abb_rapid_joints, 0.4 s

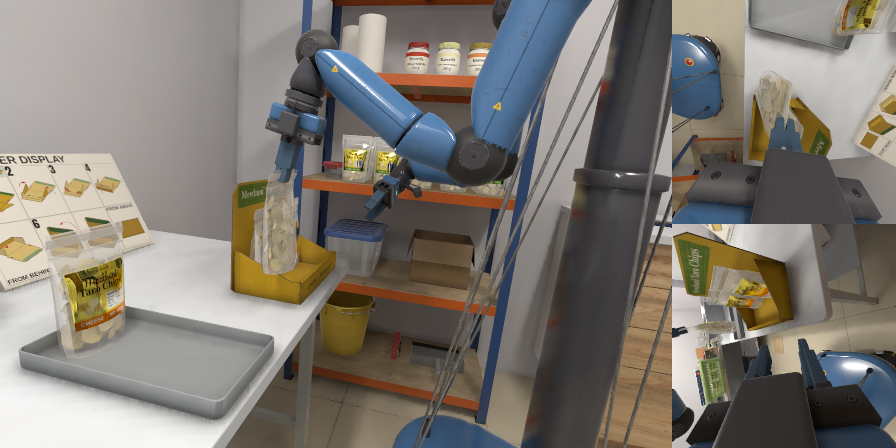R joints 42 -8 97 53 -98 -28, 397 -267 902, 42 68 -60, 0 -66 -75, 40. L joints -5 9 117 -2 -111 94, 505 183 1029, 24 0 -97, 97 -1 24, 2. Torso joints 781. Base. Camera 235 842 1092, 23 -95 -21, -97 -25 8
T_ROB_R: MoveAbsJ [42.4,-8.1,96.6,52.6,-97.8,-27.8], vmax, fine, tool0;
T_ROB_R: g_MoveTo 40.0;
T_ROB_L: MoveAbsJ [-5.2,8.8,116.5,-1.6,-111.4,93.8], vmax, fine, tool0;
T_ROB_L: g_MoveTo 1.9;
Set_torso [781.3];
Set_base [0.0,0.0,0.0];

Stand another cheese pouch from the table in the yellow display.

T_ROB_L: MoveAbsJ [-19.8,11.1,112.9,-5.0,-110.8,106.5], vmax, fine, tool0;
T_ROB_L: g_MoveTo 0.0;
Set_base [-0.1,0.1,0.0];
